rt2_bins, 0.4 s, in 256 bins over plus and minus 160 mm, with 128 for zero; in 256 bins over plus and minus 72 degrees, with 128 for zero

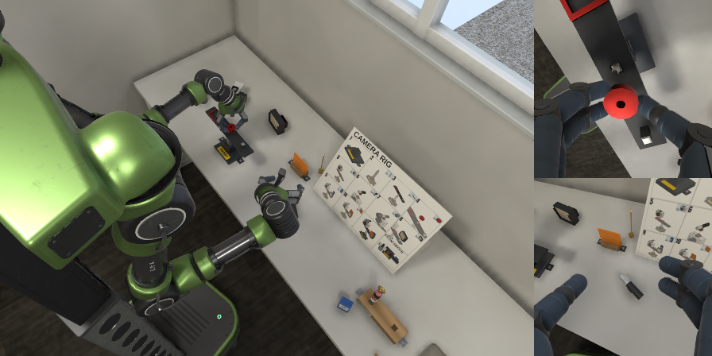R 473 -220 1088, 75 14 -64, 18 -98 0, 69, tips 0 -44 146, 12 42 147, -12 42 147. L 606 121 976, -5 5 -100, 71 -70 -7, 23, tips 0 20 145, 12 -20 146, -12 -20 146. Base. Camera -44 -564 2124, 41 33 -85, 62 -78 0

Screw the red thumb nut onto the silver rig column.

0 128 128 128 128 128 128 114 128 128 128 128 128 128 128 128 128 132 143 124 127 127 123 239 128 128 128 128 128 128 128 128 128 128 128 128
